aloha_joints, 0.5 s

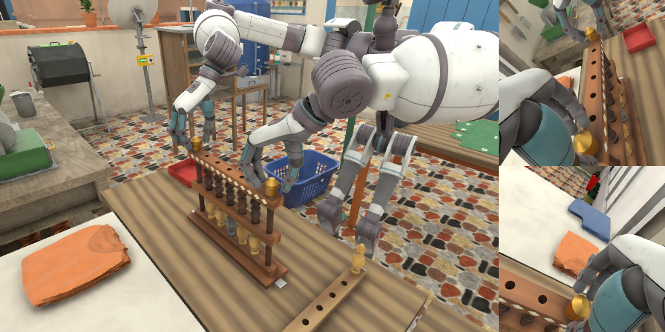R joints 140 51 -113 108 66 -67 75, 787 -229 285, 0 1 -100, 98 -20 0, 41, tips 21 27 153, 34 88 155, 9 89 154. L joints 128 37 -100 83 119 -56 -35, 819 72 289, 1 1 -100, -28 96 0, 41, tips 21 -27 153, 33 -88 154, 9 -89 155. Torso joints 436. Base. Camera 1247 396 623, -65 -59 -49, -67 74 0
[2.234, 0.654, -1.745, 1.454, 2.071, -0.974, -0.617, 0.34, 0.021, -0.027, 0.153, 0.033, -0.088, 0.154, 0.009, -0.089, 0.155, 2.445, 0.883, -1.975, 1.884, 1.157, -1.173, 1.314, 0.34, 0.021, 0.027, 0.153, 0.034, 0.088, 0.155, 0.009, 0.089, 0.154, 0.436, 0.000, 0.000, 0.000]

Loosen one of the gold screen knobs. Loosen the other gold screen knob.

[2.122, 0.409, -1.590, 1.014, 2.262, -1.645, -1.582, 0.35, 0.021, -0.026, 0.153, 0.033, -0.088, 0.154, 0.009, -0.089, 0.155, 2.417, 0.651, -1.973, 1.719, 1.298, -1.721, 2.140, 0.34, 0.021, 0.027, 0.153, 0.034, 0.088, 0.155, 0.009, 0.089, 0.154, 0.436, 0.000, 0.000, 0.000]
